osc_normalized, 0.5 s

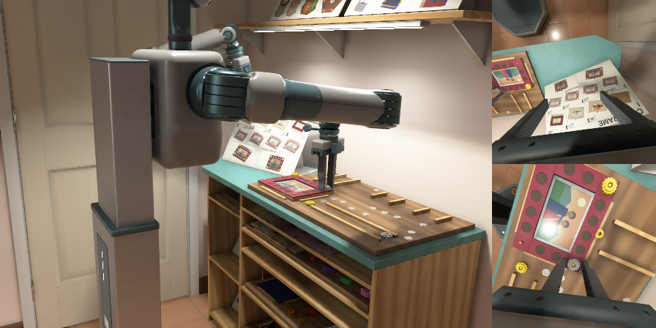R 595 16 48, 0 -1 -100, 97 25 0, 40. L 526 465 313, 30 0 -96, 1 100 0, 128. Base. Camera -429 -1198 524, 48 84 -25, 87 -50 2

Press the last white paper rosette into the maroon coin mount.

[-0.064, -0.238, 0.172, -0.001, 0.000, 0.216, 0.38, -0.002, 0.000, 0.001, 0.000, 0.000, 0.000, -1.00, 0.000, 0.000, 0.000]
